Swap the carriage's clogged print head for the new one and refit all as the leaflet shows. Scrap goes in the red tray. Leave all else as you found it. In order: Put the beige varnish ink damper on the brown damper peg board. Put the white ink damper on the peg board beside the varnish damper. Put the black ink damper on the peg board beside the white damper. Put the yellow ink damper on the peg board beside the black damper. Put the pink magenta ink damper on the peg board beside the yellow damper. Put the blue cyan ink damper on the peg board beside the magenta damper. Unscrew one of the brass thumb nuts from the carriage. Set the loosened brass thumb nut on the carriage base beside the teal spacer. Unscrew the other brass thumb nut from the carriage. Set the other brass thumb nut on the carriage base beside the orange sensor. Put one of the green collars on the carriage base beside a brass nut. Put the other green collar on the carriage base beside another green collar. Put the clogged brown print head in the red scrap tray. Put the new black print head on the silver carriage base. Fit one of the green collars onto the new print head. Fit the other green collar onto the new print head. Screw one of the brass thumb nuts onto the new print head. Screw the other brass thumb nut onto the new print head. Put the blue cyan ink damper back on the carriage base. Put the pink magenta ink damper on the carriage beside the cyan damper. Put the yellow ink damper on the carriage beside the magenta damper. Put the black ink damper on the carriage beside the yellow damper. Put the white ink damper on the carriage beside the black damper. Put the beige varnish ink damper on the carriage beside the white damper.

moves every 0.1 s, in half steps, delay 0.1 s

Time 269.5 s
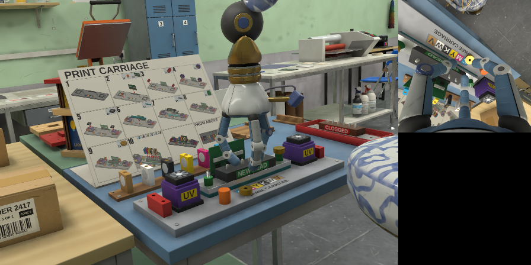C513 R519560426500600501437501423035t500475646i522512647m478513647e572436423

R489534485498444499500
R496530494499476502500
R501520498499494502500
R501510498
hold
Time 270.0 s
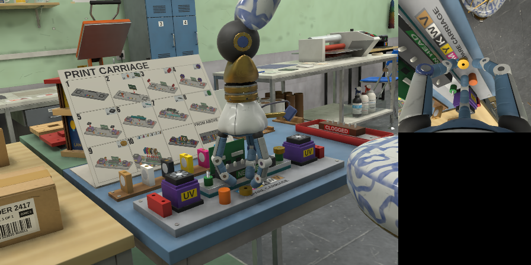C513 R518566424500600500459500409035t500475646i522512647m478513647e567440426

hold
hold
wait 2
R500510504502500501500
R500518506
R499520504
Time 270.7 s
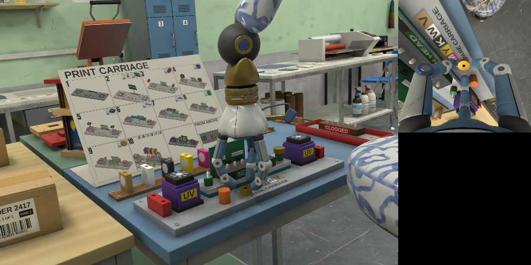C513 R518568424500600500459500409035t500475646i522512647m478513647e567440426

R499514502
R500510500
R500506500
hold
hold
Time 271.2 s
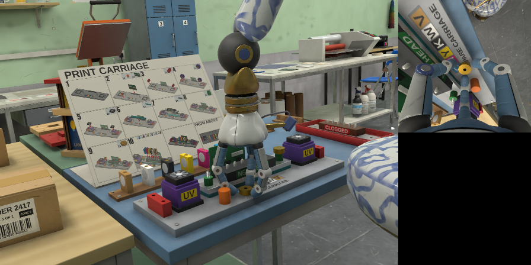C513 R518571424500600500459500409035t500475646i521512647m478513647e564442427

Rt500502500i498499500m502499500
Rt500505500i496498500m504498500
Ri496497500m504498500
Rt500505500i496497500m504497500
Rt500505500i496497500m504497500
Rt500505500i495498500m504497500
Rt500502499i496498498m503498498
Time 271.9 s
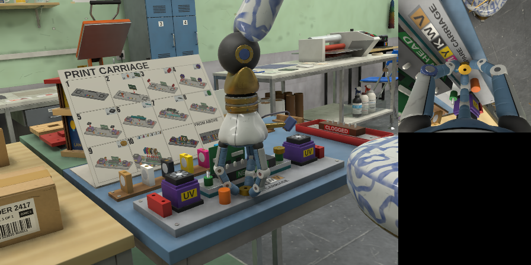C513 R518571425500600500459500409023t500481647i517509647m483510647e564442427

Rt500507496i489494494m510494494
Rt500513493i483490490m517491490
Rt500515493i482489489m519490490
Rt500514493
Ri481489489
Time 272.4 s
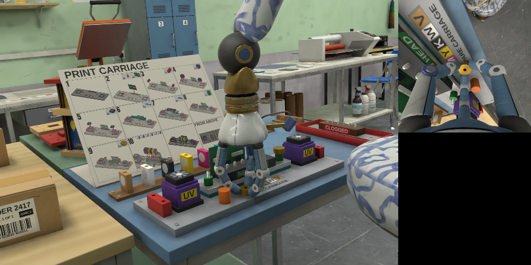C513 R518571424500600500459500409019t500483646i516508646m485508646e564442427

Rm517491490
hold
hold
R500480500
R500460500500494500500
R497448501500464500500
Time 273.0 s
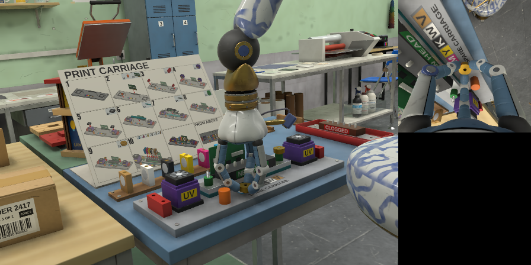C513 R518567425500600501460500408019t500483646i516508646m485508646e567440427

R492446503500432500500
R485452505500412500500e526490510
R481462506500406500500
R474472505501402498500
R469482509501402498500
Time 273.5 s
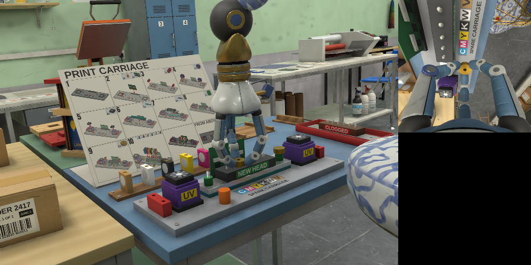C513 R513556426500600501535501406019t500483646i516508646m485508646e573438430

R464490510498402499500
R462496509498404499500
R460500510499404502500i481489488m517492490
R460504510499408502500
R467512509500436500500
